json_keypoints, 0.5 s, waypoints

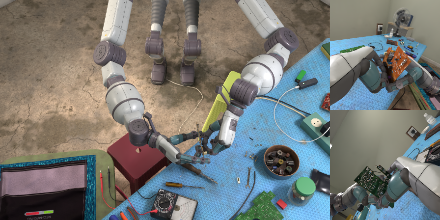R 1034 139 123, -20 98 -2, 97 20 11, 69, tips 18 -5 154, 21 119 155, 8 49 133. L 1021 148 105, 17 -65 -74, -97 -23 -3, 0, tips 24 -47 132, 28 -66 135, 9 -54 83. Camera 1746 44 1397, -56 -3 -83, -6 100 0
{"right": {"points": [1057.9, 21.8, 125.2, 990.6, 130.4, 118.6, 1076.9, 148.3, 128.2], "thumb": [18.5, -4.9, 153.6], "index": [21.2, 119.2, 155.0], "middle": [7.6, 49.1, 133.1]}, "left": {"points": [1001.0, 225.4, 194.0, 1011.6, 145.4, 104.5, 1031.1, 150.0, 105.0], "thumb": [24.2, -46.9, 132.5], "index": [27.7, -66.0, 135.0], "middle": [9.0, -54.3, 83.4]}}

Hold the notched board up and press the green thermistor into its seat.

{"right": {"points": [1057.6, 22.7, 125.5, 997.5, 132.8, 119.8, 1069.6, 147.7, 127.7], "thumb": [22.1, 28.0, 155.8], "index": [23.3, 85.6, 156.9], "middle": [7.5, 48.8, 132.4]}, "left": {"points": [999.8, 226.6, 194.1, 1012.4, 147.2, 104.5, 1031.9, 151.5, 105.6], "thumb": [24.6, -48.8, 131.5], "index": [27.6, -64.5, 134.2], "middle": [9.0, -54.3, 83.3]}}
